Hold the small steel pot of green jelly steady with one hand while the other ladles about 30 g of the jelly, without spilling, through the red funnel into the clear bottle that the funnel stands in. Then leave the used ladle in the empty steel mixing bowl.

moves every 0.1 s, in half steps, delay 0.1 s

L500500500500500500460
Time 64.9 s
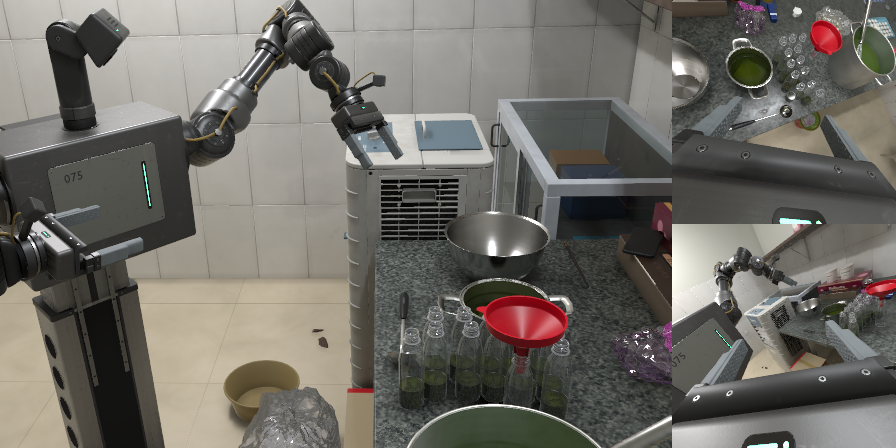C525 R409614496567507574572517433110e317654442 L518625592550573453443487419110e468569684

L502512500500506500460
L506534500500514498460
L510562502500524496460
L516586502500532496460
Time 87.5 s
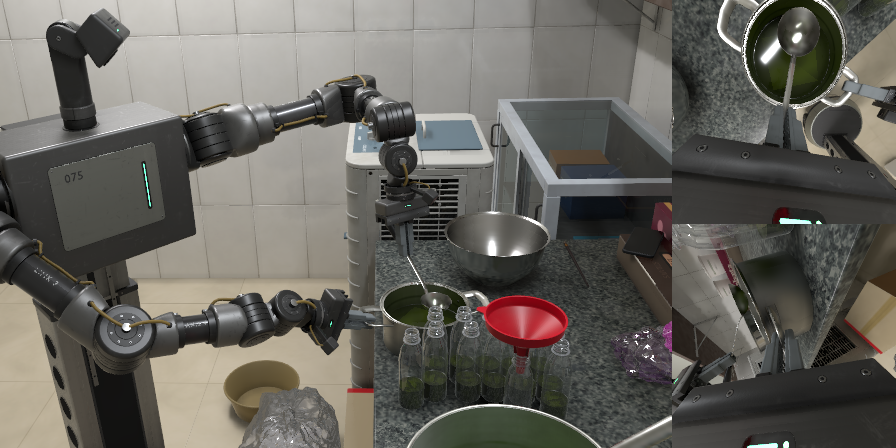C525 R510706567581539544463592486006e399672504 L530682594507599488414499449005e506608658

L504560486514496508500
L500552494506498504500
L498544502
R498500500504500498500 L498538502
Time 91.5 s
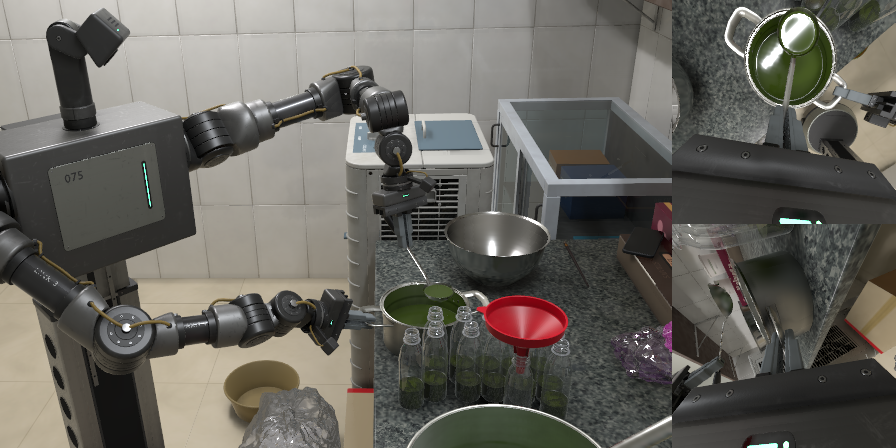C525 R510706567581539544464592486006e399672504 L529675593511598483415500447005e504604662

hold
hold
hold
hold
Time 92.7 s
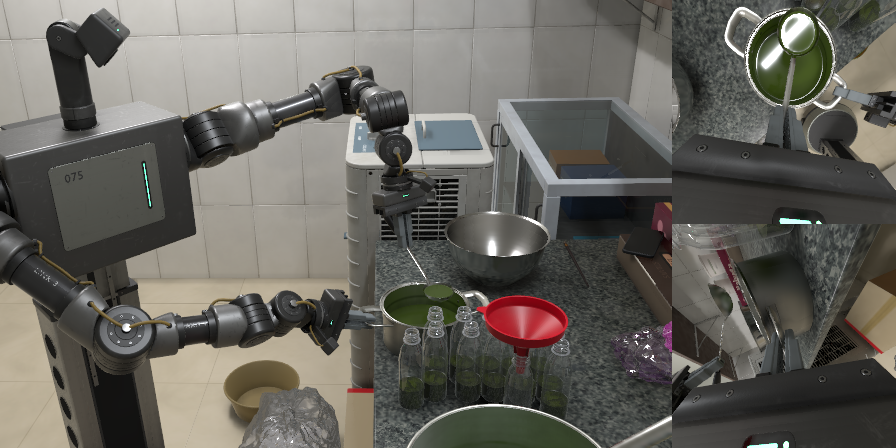C525 R510706567581539544464592486006e399672504 L529675593511598483415500447005e504604662

L500484494498498500500
L502466486498496500500
L503446474500494500500
L503434466502492500500
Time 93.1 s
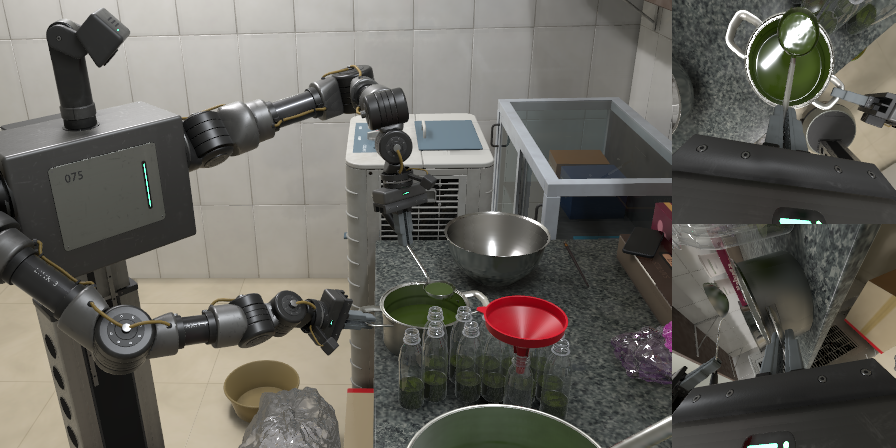C525 R510706567581539544464592486006e399672504 L529672592512598482416500446005e504603661

L505424460500492500500e505440460
L505420454500490500500e501430456
L508422446500490500500e496418446
L510430436500488500500e496418434
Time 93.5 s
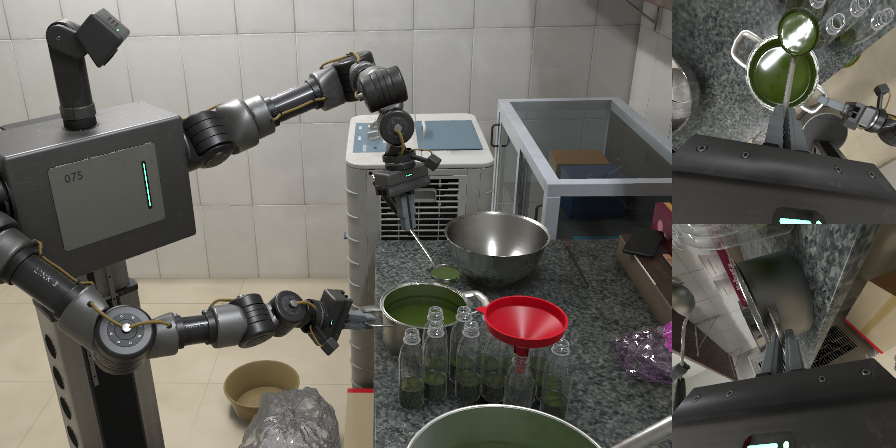C525 R510706567581538544464592486006e399672504 L530658585512598483419500441005e505593654

L516440425500486500500e494416422
L519450417500486500500e495428412
L521462409500486498500e497446404
L521472403498486498500e501464400
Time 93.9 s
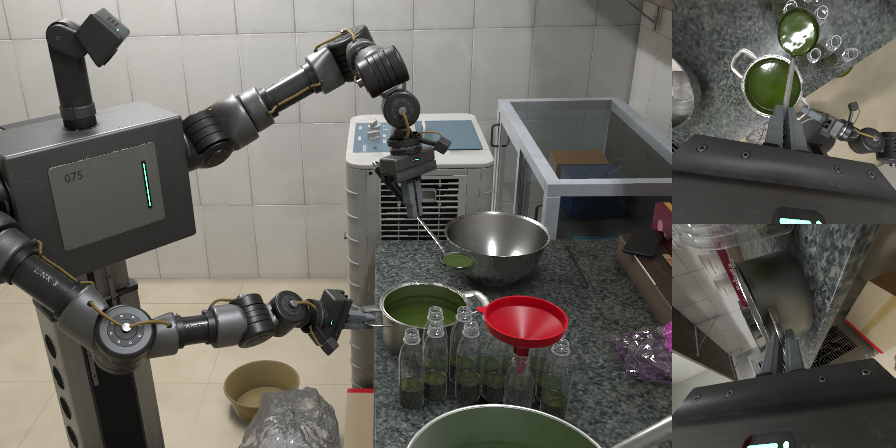C525 R510706567581539544464592486006e399672505 L533647571513598485425500434005e504577639

L523482399498484498500e501474394
L525488397498486500500
L525492397500486500500
L525494397500486500500
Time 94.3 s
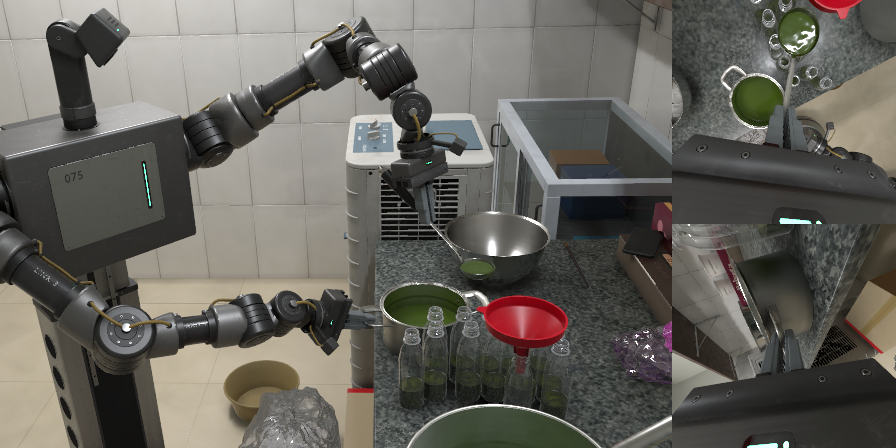C525 R510706567581539544464592486006e399672504 L537643552515598486432500427005e504571619

L525494399500486498500
L525494401498486498500
L523494409498486498500
L520494421500488498500
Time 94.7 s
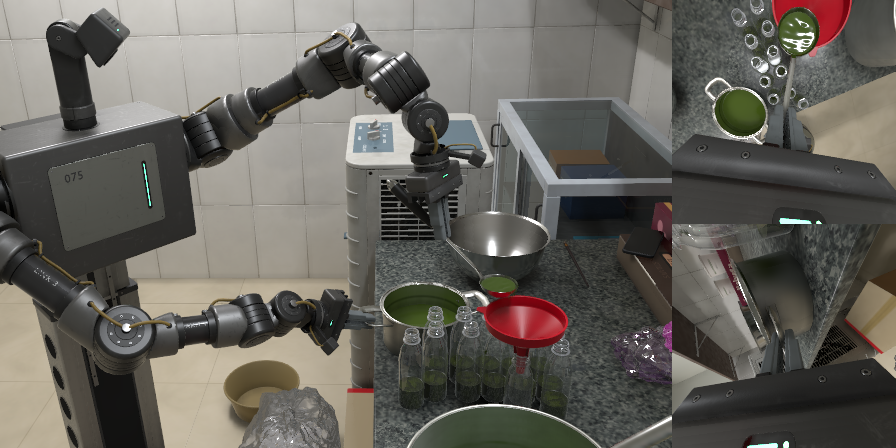C525 R510706567581539544464592486006e399672504 L542642533516598487439500421005e501572596

L516496437500492498500
L511496456500494498500
L507496476
hold
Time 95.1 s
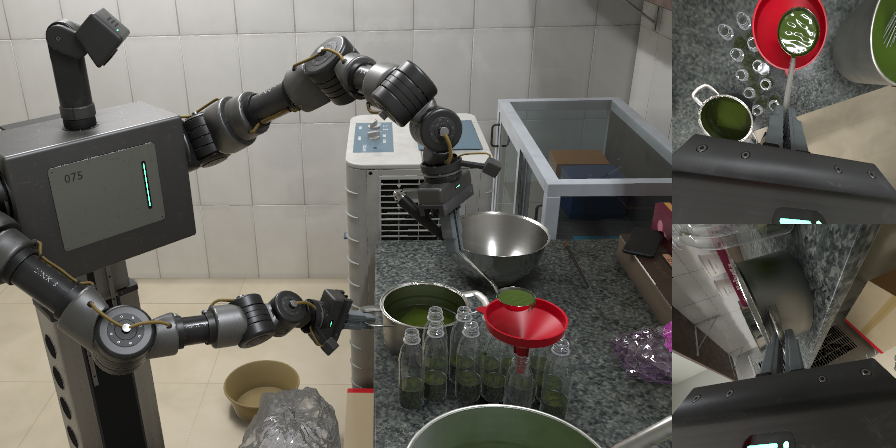C525 R510706567581538544464592486006e399672505 L545641520517598488444500417005e496575578

L500498500
hold
hold
hold
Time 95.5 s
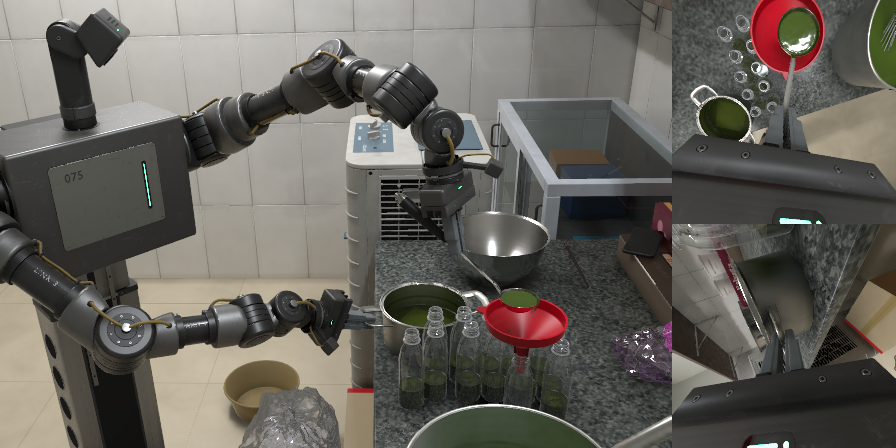C525 R510706567581539544464592486006e399672504 L545641519518598488444500417005e495575576

hold
hold
hold
hold
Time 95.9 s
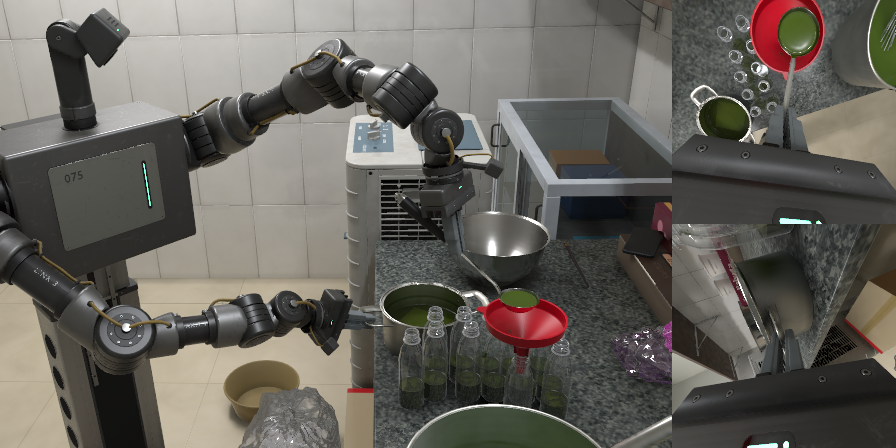C525 R510706567581539544464592486006e399672504 L545641519518598488444500417005e495575576

hold
hold
hold
hold
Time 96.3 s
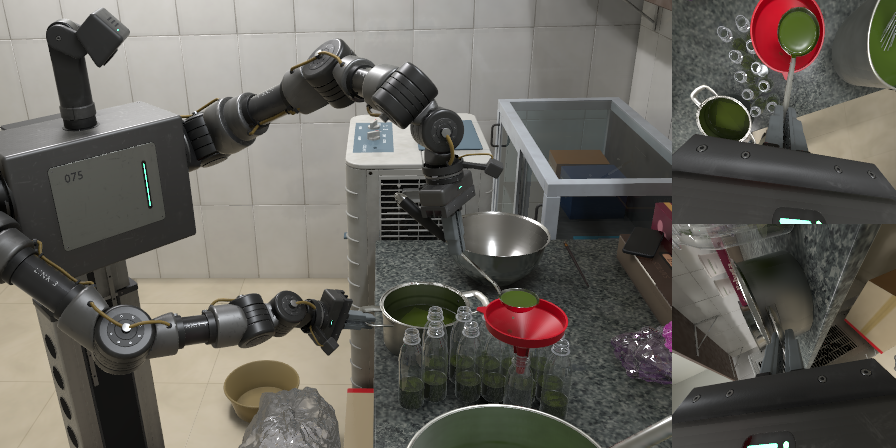C525 R510706567581539544464592486006e399672504 L545641519518598488444500417005e495575577

hold
hold
hold
hold
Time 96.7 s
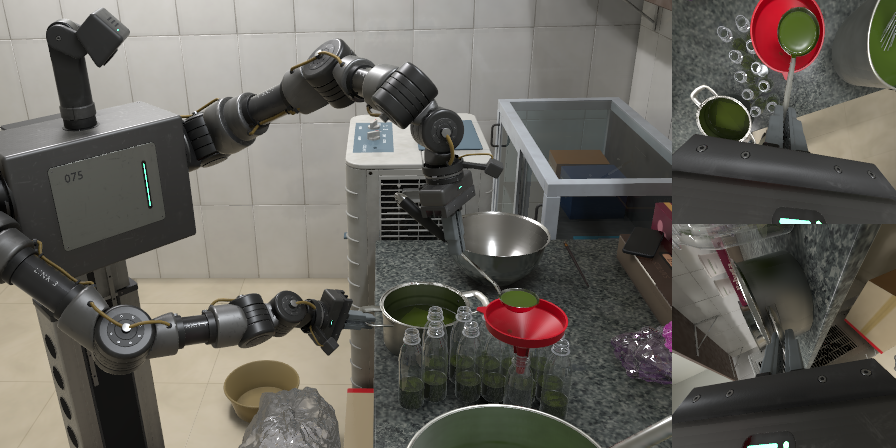C525 R510706567581539544464592486006e399672504 L545641519518598488444500417005e495575577

L500498502494500504500
L502498504488500508500
L506498508480500513500
L508498510476500515500
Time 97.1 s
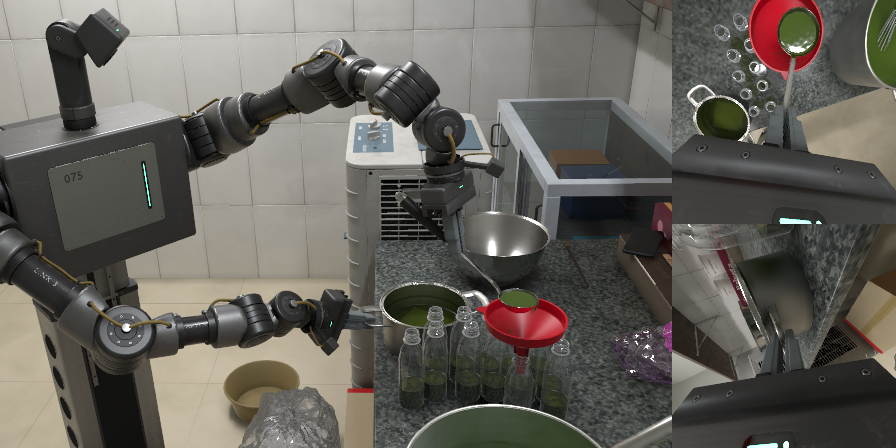C525 R510706567581539544464592486006e399672504 L545641519515598485444496417005e496575579

L508498510475500517500
L506500510473500517500
L508502510473500517500
L508502512471500519500
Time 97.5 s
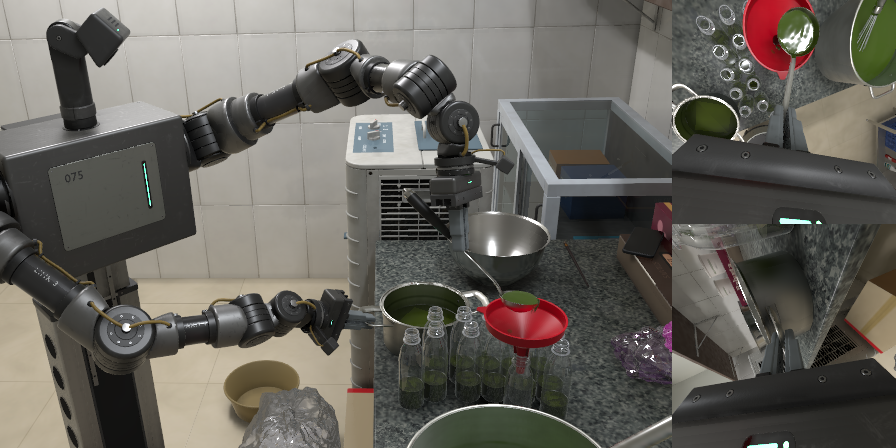C525 R510706567581539544463592486006e399672504 L547641521505595470446477419005e502578590

L508504514469500521500
L508504514469500521500
L510506514467500521500
L510506514465500521500
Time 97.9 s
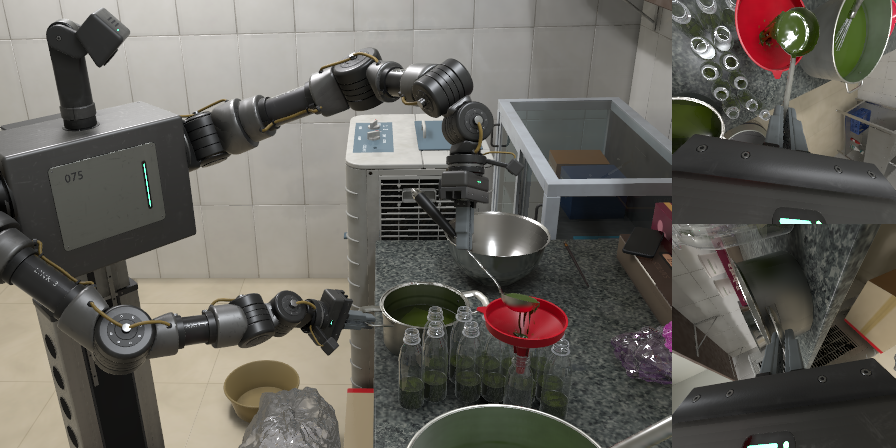C525 R510706567581539544463592486006e399672504 L549642524493587452450455426005e508585602

L510508514465498523500
L510506514465500523500
L510508514465500523500
L510510514465500521500
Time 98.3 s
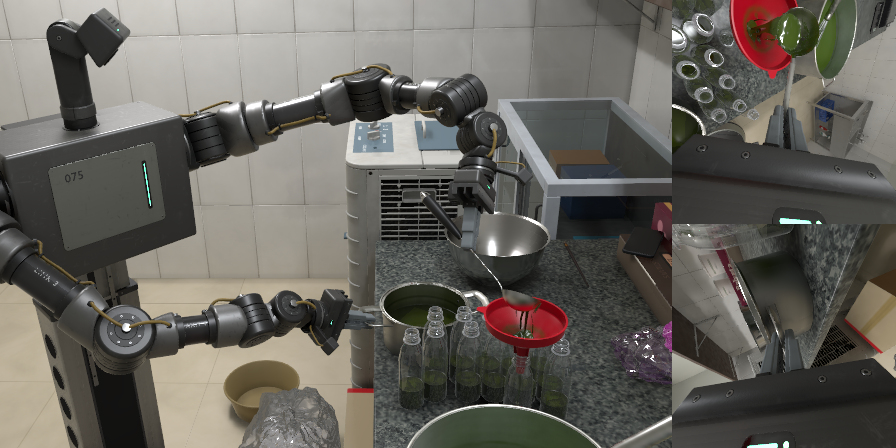C525 R510706567581539544463592486006e399672504 L551643526481572434459433438005e513595613

L510510512465500521500
L510510512465500521500
L508512512465500523500
L508514512467500523500
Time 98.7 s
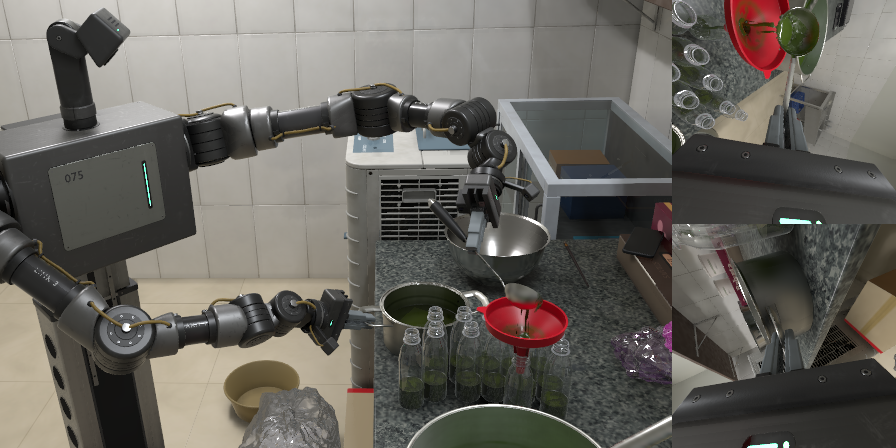C525 R509706567581539544463592486006e399672504 L553645529471552420470415456005e515606620

L506514510465500523500
L506514510465500523500
L506514508467498521500
L506512506471500519500
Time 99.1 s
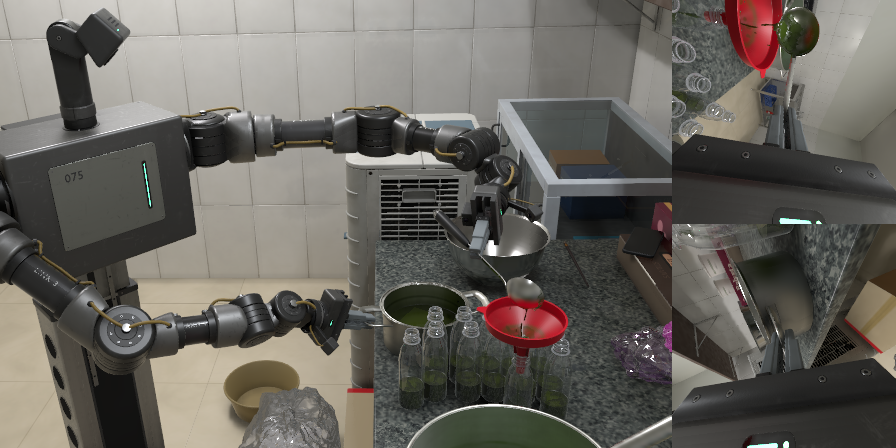C525 R509706567581539544463592486006e399672504 L555648531465528411484404477005e516620624

L504510504476500515500
L502508502482500511500
L500504500490500506500
hold
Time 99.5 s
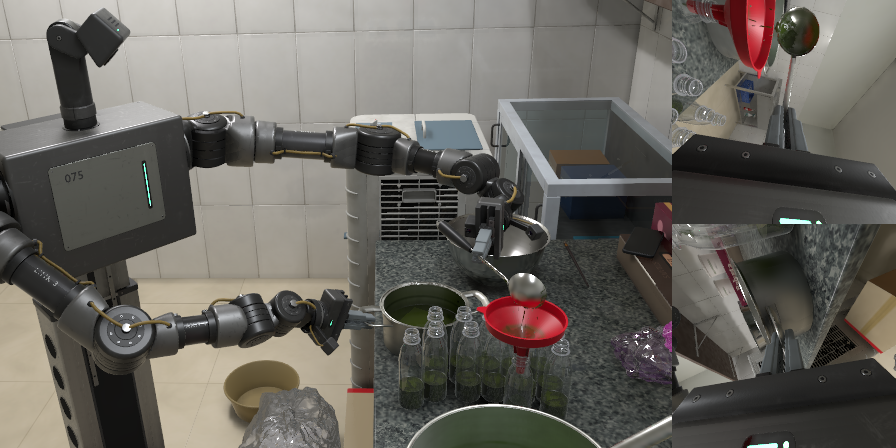C525 R509706567581539544463592486006e399672504 L557650532463509407495400493005e515630624

hold
hold
hold
hold
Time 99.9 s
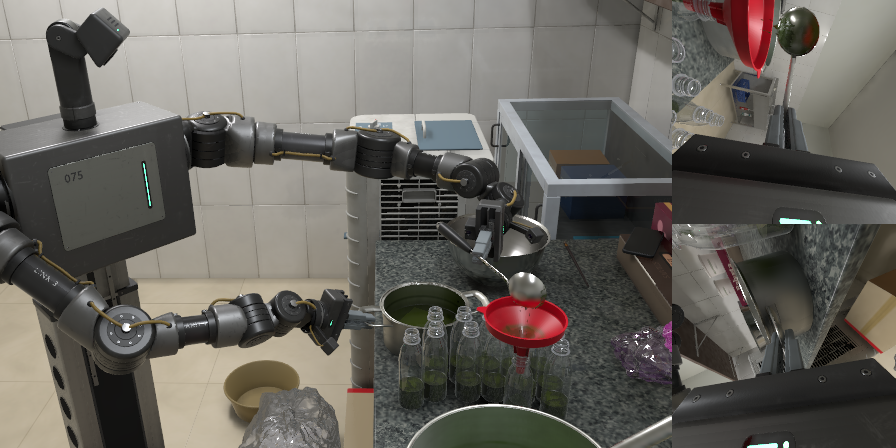C525 R509706567581539544463592486006e399672504 L557651532463507407496400494005e515631623

L498498500
hold
L498498498
hold
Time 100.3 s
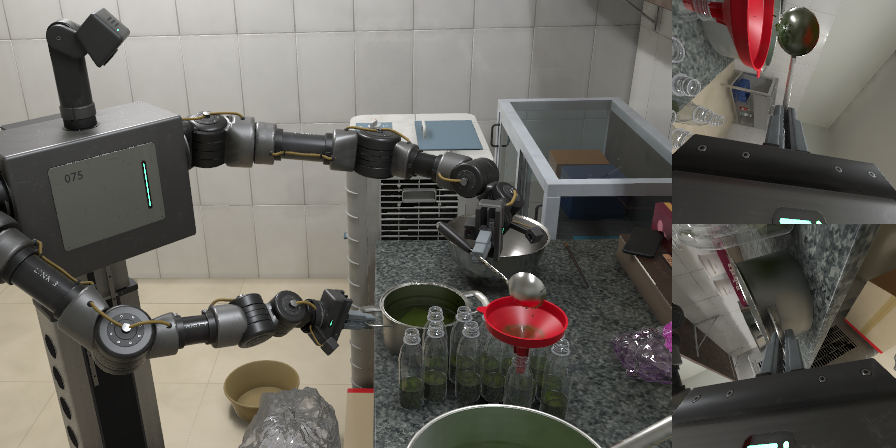C525 R509706567581539544463592486006e399672504 L556651532463507407496400494005e515631623

hold
hold
hold
hold
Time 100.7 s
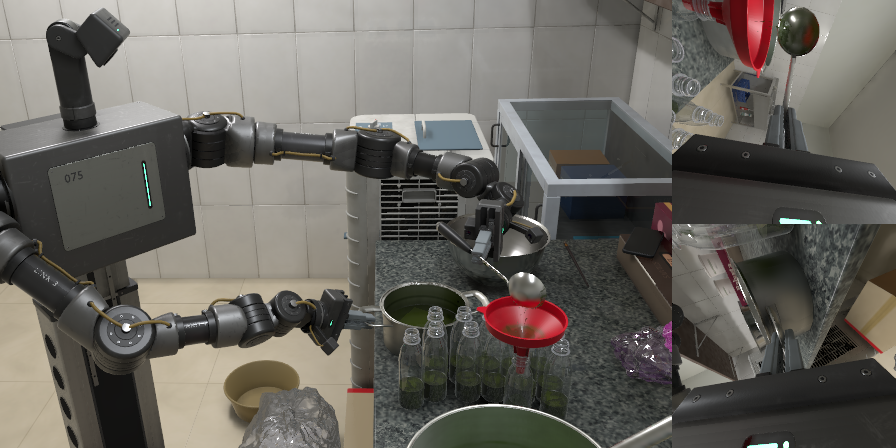C525 R509706567581539544464592486006e399672504 L556651532463507407496400494005e515631623

hold
hold
hold
hold
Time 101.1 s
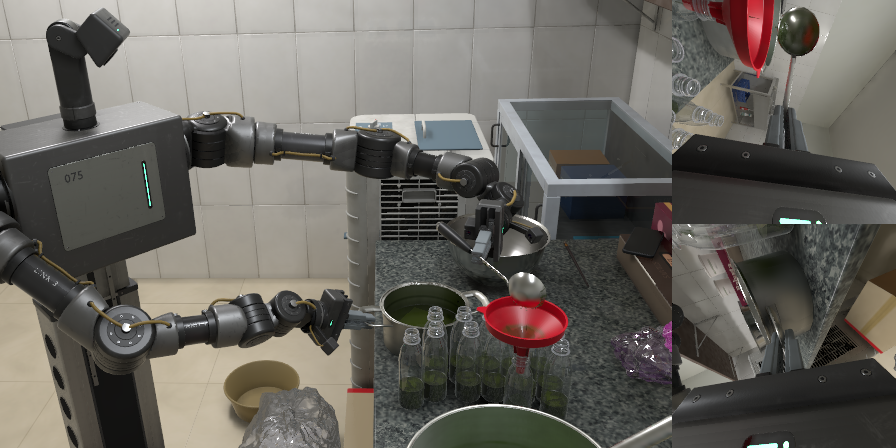C525 R509706567581539544464592486006e399672504 L556651532463507407496400494005e515631623

hold
hold
hold
hold
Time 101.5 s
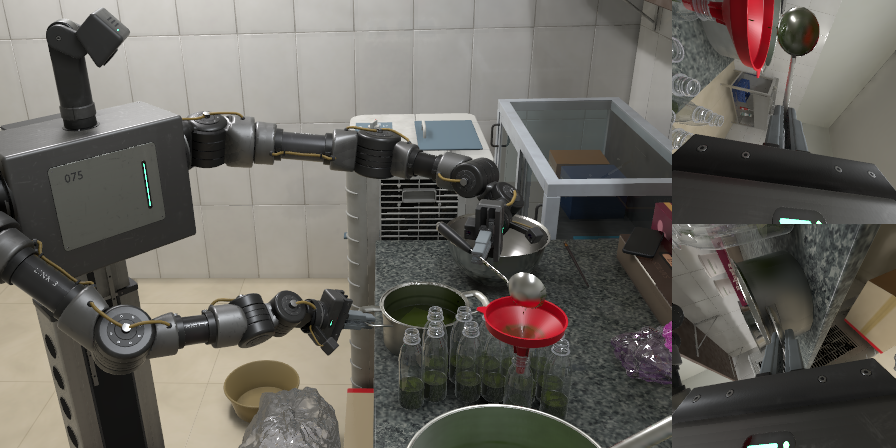C525 R509706567581539544464592486006e399672504 L556651532463507407496400494005e515631623

hold
hold
hold
hold
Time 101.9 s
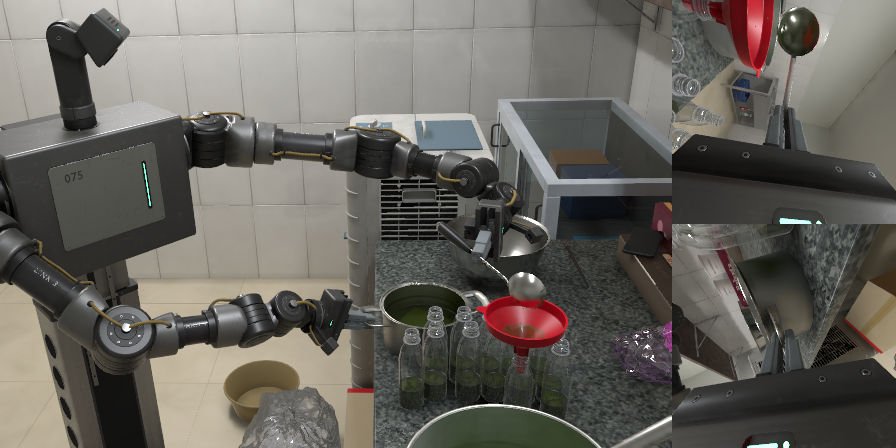C525 R509706567581539544464592486006e399672504 L556651532463507407496400494005e515631623

hold
hold
hold
hold
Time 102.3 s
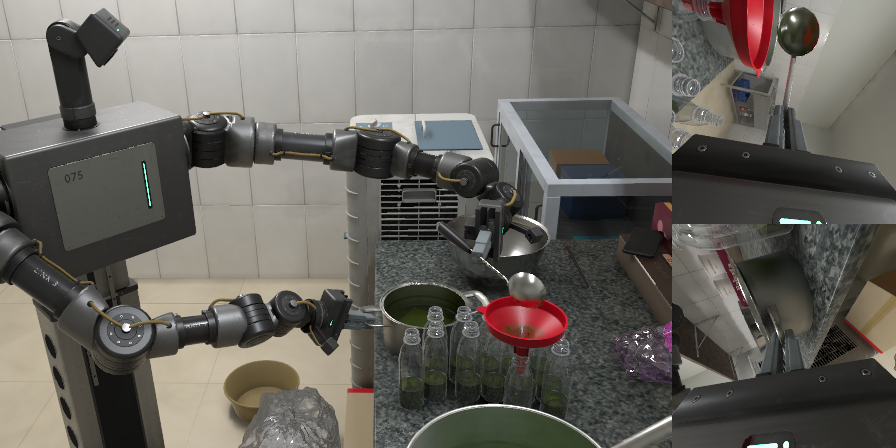C525 R509706567581539544464592486006e399672504 L556651532463507407496400494005e515631623

hold
hold
hold
hold
